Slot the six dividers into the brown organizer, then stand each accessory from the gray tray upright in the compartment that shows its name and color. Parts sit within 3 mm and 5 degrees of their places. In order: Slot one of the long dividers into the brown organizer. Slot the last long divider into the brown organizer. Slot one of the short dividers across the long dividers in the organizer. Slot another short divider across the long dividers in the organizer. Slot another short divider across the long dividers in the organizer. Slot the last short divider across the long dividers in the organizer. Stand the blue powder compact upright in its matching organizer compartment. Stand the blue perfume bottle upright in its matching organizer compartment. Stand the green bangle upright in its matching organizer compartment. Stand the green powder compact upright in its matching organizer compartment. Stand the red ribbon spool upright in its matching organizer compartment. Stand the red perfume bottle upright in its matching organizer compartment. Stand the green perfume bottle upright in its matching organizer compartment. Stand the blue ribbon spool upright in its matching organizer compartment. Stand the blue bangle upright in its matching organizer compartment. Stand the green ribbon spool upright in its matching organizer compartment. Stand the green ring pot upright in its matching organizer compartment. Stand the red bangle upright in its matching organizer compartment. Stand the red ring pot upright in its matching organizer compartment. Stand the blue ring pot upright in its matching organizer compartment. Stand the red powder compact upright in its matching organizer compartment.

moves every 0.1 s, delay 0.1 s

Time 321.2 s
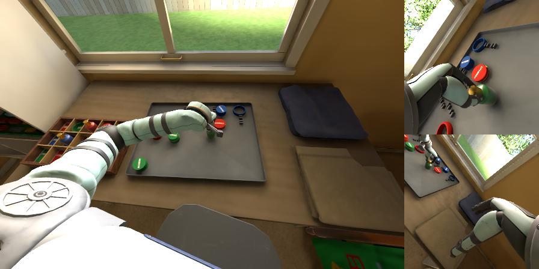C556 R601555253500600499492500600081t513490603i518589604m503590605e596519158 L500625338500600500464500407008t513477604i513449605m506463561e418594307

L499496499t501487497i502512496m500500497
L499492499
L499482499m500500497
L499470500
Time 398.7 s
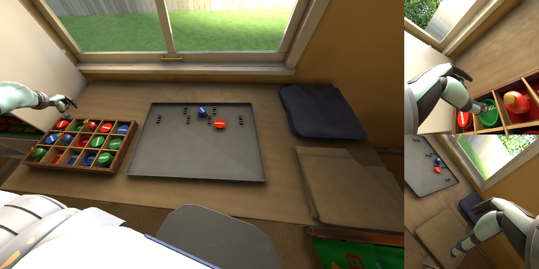C556 R601555253500600499492501600081t513490603i518589604m503590605e597519158 L350611357499600500516500401040t513496605i513424605m505464562e368542267

L555497504500519499500
L554497504500518499500
L555497504501518500500e503496507
L555497504501518499500e505493510
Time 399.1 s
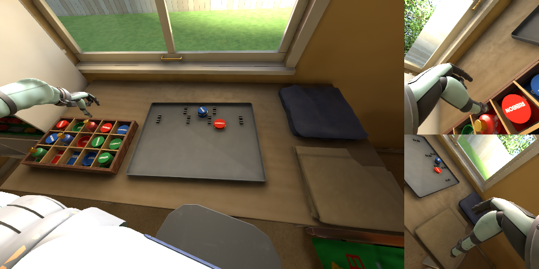C556 R601555253500600499492501600081t513490603i518589604m503590605e597519158 L374611359499600500489500401040t513496605i513424605m505464562e369540269

L555497505500518499500i500501500
L555497505500517499500
L554497504500516499500
L554497504501516500500
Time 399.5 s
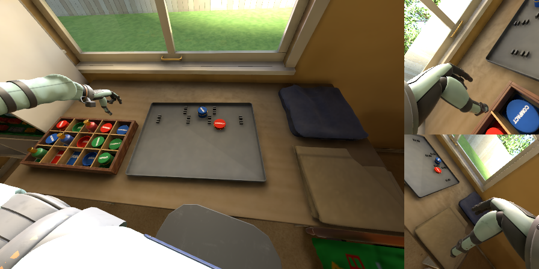C556 R601555253500600499492501600081t513490603i518589604m503590605e597519158 L397611362500600499464499407039t513496605i513425605m505464562e372538275

L555497505501515500500
L555497505500514499500
L555498505500513499500
L555498505500512500500
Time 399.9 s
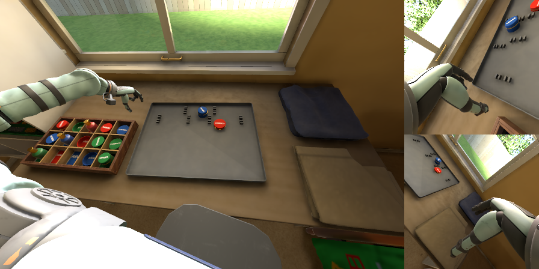C556 R601555253500600499492501600081t513490603i518589604m503590605e597519158 L422611364500600500445500417039t513496605i513425605m505464562e374553282

L555498505500511500500
L555497504501510499500
L554498504501508499500
L554498504500508500500
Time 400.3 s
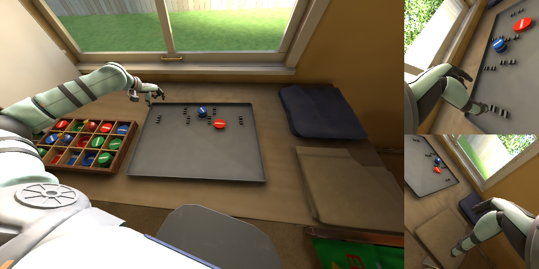C556 R601555253500600499492501600081t513490603i518589604m503590605e597519158 L445611367500600500433500426039t513496605i513425605m505464562e382564294

L554498504500507500500
L554500504501506499500
L554502504501506499500
L552504504500505499500
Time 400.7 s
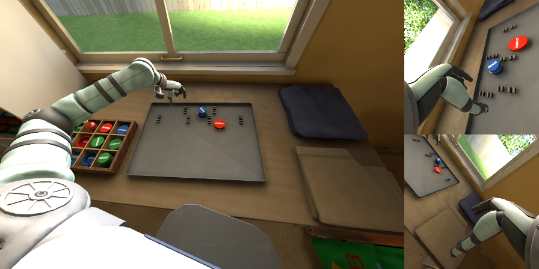C556 R601555253500600499492501600081t513490603i518589604m503590605e596519158 L469612369500600500426500433039t513496605i513425605m505464562e397572306

L549509503500504499500
L543514502
L530519501501501500500
L517520501501501500500
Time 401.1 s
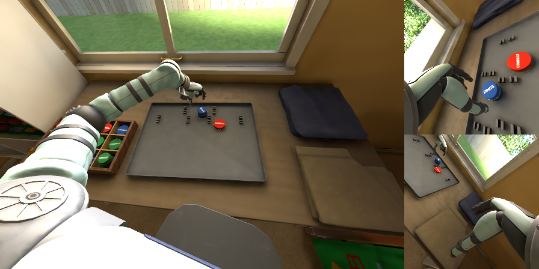C556 R601555253500600499492501600081t513490603i518589604m503590605e596519158 L487617370500600500423500436039t513496605i513425605m505464562e408577312

L507512500
L501504499
hold
hold
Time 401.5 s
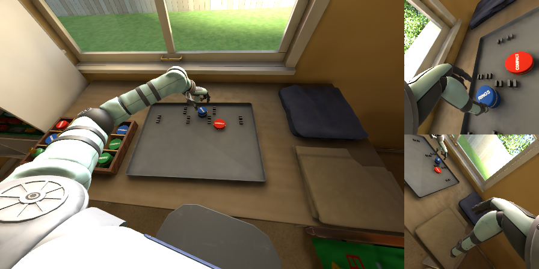C556 R601555253500600500492500600081t513490603i518589604m503590605e596519158 L490622371500600500423500436039t513496605i513425605m505464562e413580312

hold
hold
L499498500
L498498500
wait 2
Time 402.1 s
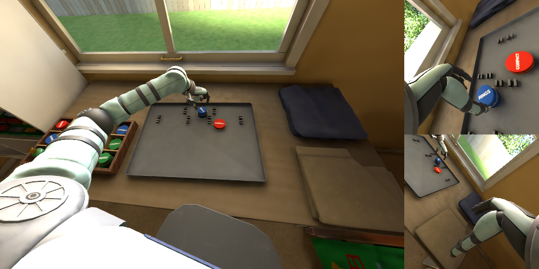C556 R601555253500600499492500600081t513490603i518589604m503590605e596519158 L490622371500600500423500436039t513496605i513425605m505464562e413580312

hold
L500507499
L500515499
L500518500
L500517500
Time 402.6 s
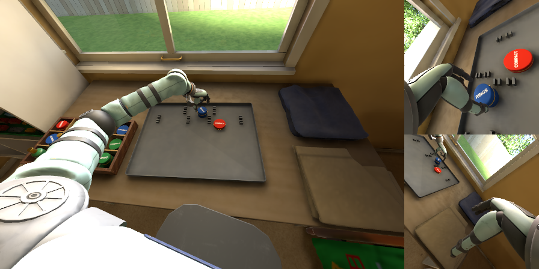C556 R601555253500600499492500600081t513490603i518589604m503590605e596519158 L490626371500600500423500436039t513496605i513425605m505464562e414583311

L499514499
L499510499500500500500
L499505499
L500502499
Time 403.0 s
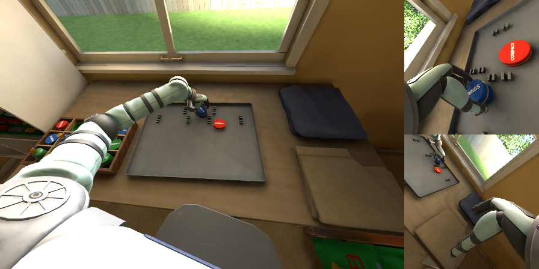C556 R601555253500600499492500600081t513490603i518589604m503590605e596519158 L490632371500600500423500436039t513496605i513425605m505464562e415585310

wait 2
Lt500498500i500502500
Lt500496500i500505500
Lt500496500
Lt500496500i500505500
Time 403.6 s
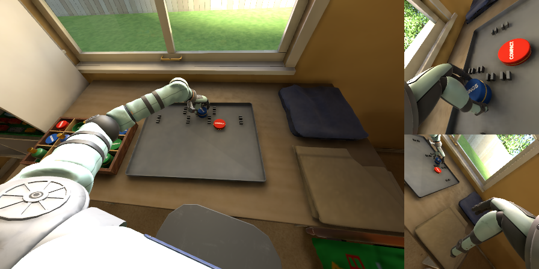C556 R601555253500600499492500600081t513490603i518589604m503590605e596519158 L490633371500600500423500436035t513494605i513428605m505464562e415586310

Lt500496500i500505500
Li500505500
Lt500496500i500501500
Lt500497500i500503500
Lt500493499i500507499m500500498
Lt501490499i501512498m500500497
L499498499
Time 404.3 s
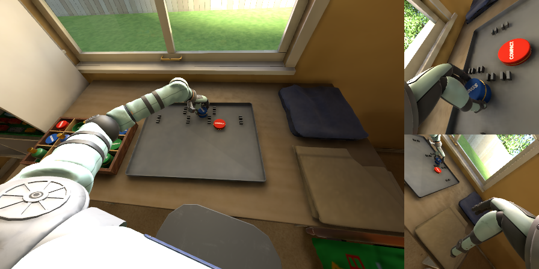C556 R601555253500600499492500600081t513490603i518589604m503590605e596519158 L490633371500600500423500436029t513490604i513433605m505464561e415586310

L499496499t501488499i501512499m500500497
L499492499t500488499
L500481499m500500497
L499469500
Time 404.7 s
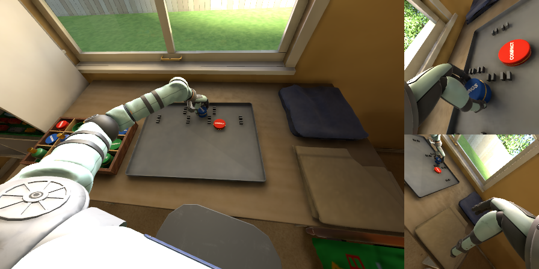C556 R601555253500600499492500600081t513490603i518589604m503590605e596519158 L490632371500600500423500436028t513490604i513434605m505464558e414585310

L494458500
L487453499m500500498
L472459498
L457470497
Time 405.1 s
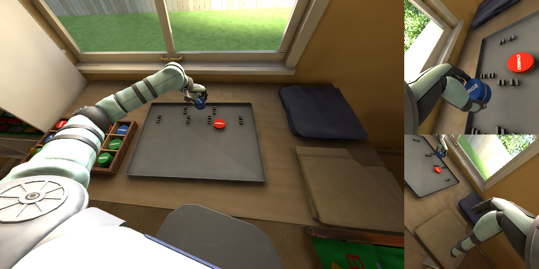C556 R601555253500600499492501600081t513490603i518589604m503590605e596519158 L487616371500600500423500436028t513490604i513434606m505464555e410577312

L448481496m500499498
L444489495
L443494493
L444497491
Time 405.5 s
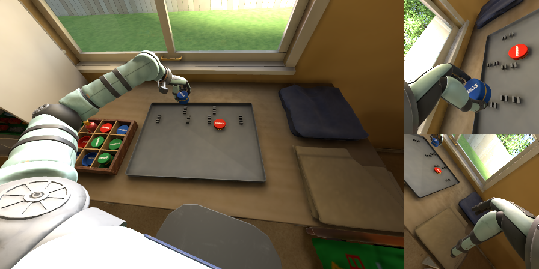C556 R601555253500600500492500600081t513490603i518589604m503590605e596519158 L464606369500600500423500436029t512490604i513434606m505463553e391567302

L445498489
L445499487e472486470
L445499485
L445499484
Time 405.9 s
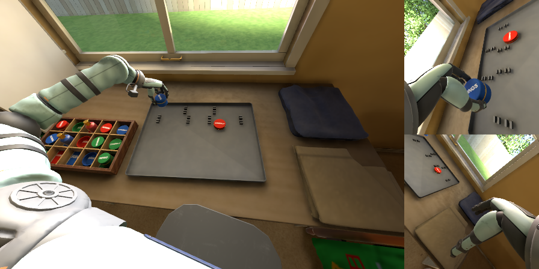C556 R601555253500600500492500600081t513490603i518589604m503590605e597519158 L443606365500600500423500436029t512490604i513434606m505463553e381562292

L447499482
L447499480
L448499478
Re500500501 L450499477e487492469
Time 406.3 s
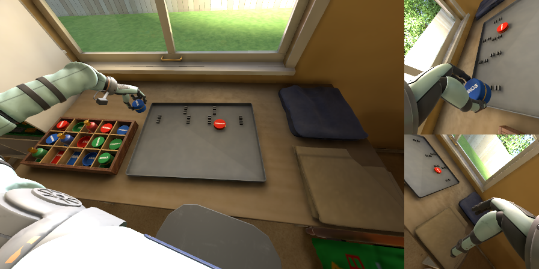C556 R601556253500600499492500600081t513490603i518589604m503590605e597519158 L419606358500600500423501436029t512490604i513434606m505463553e372551278

L451499475
L450499473
L449499471
L450499470
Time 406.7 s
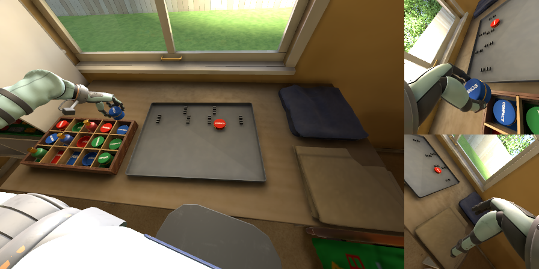C556 R601555253500600499492501600081t513490603i518589604m503590605e597519158 L395606346500600501423501437029t512490604i513434606m505463553e365554259

L452499468
L454500467
L455500465
L455501464
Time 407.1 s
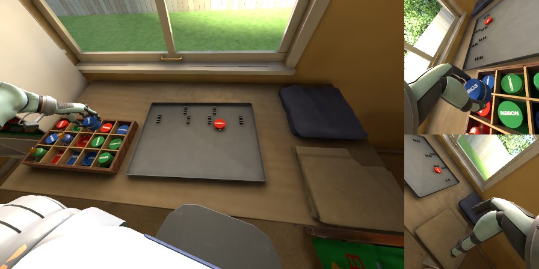C556 R601555253500600499492501600081t513490603i518589604m503590605e597519158 L377606334500600501423501437029t512490604i513434606m505463553e364558249

L457503462e499504476
L459505462e500503477
L465512466e501506482
L473521472
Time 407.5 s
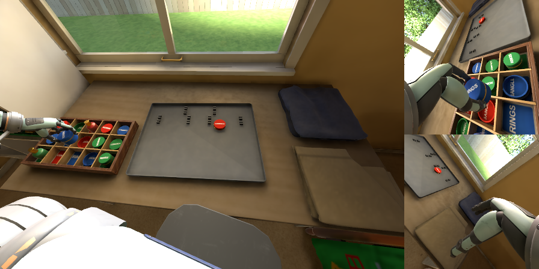C556 R601556254500600500492500600081t513490603i518589604m503590605e597519159 L357609317500600501423501437029t512490604i513434606m505463553e364562237

L485526483
L495526494
L500516499t502488499
L501504499
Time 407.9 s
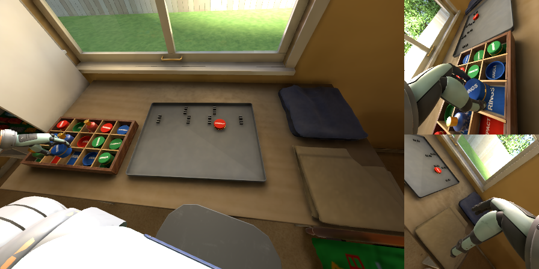C556 R601555253500600500492500600081t513490603i518589604m503590605e597519158 L351619311500600500423500436029t512490604i513434606m505463553e365568236

hold
hold
hold
hold
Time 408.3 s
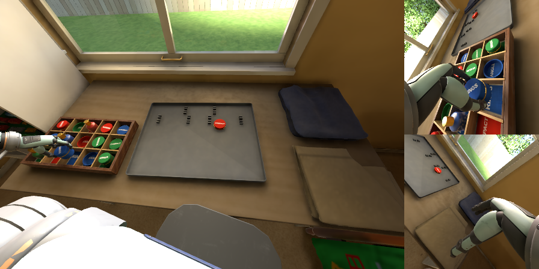C556 R601556253500600499492500600081t513490603i518589604m503590605e597519158 L351620311500600500423500436029t514490605i513434606m505463553e365568236

hold
L502498499
hold
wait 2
L501503500
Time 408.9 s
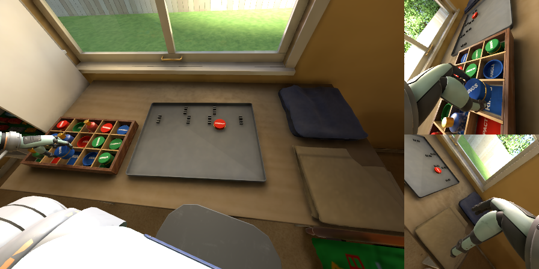C556 R601556253500600499492500600081t513490603i518589604m503590605e597519159 L351620311500600500423500436029t514490605i513434606m505463553e365568235

L501508501
L501512501t500488499
L501514500
L500514499
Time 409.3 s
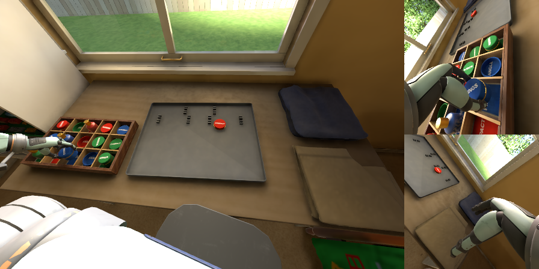C556 R601556253500600499492500600081t513490603i518589604m503590605e597519158 L352625311500600500423500436029t513490605i513434606m505463553e366571236

L500513499
L501510499
L501507499
L500504499
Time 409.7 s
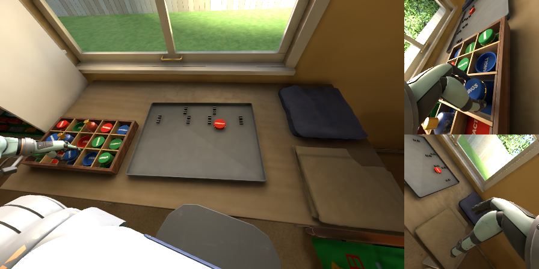C556 R601555253500600500492500600081t513490603i518589604m503590605e597519158 L352630311500600500423500436029t513490605i513434606m505463553e367574237

Lt500491499i501508499
Lt500497500i500503500
Lt500501500i500499500
Lt500502500i500499500
Lt500502500i500498500
Lt500502500i500498500
Lt500505500i500494500m500500501
Lt500503500m500501505
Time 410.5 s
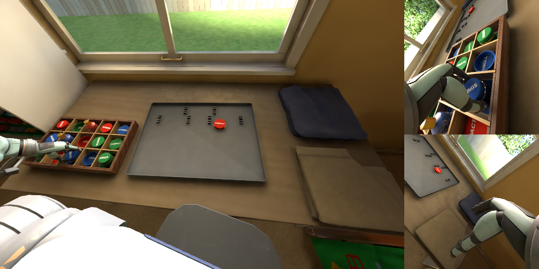C556 R601556253500600499492500600081t513490603i518589604m503590605e597519158 L352631311500600500423500436033t513492605i513431606m505463553e367575237

Lm500500505
Lm500500505
Lm500500505
hold
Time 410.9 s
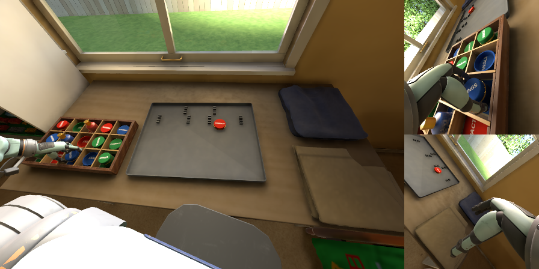C556 R601556253500600499492500600081t513490603i518589604m503590605e597519159 L352631311500600500423500436038t513495605i513426606m505463558e367575237

Lm500500503
hold
hold
L501484500
L502470501t500504500i500496500
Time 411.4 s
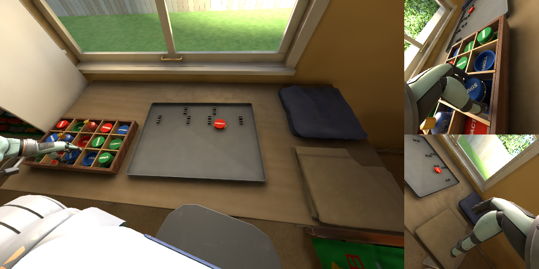C556 R601556253500600499492501600081t513490603i518589604m503590605e597519158 L352631311500600500423500436038t513495605i513426606m505463562e367573237

L510462507t500506500i500494500
L520461515
L530470523
L538481529
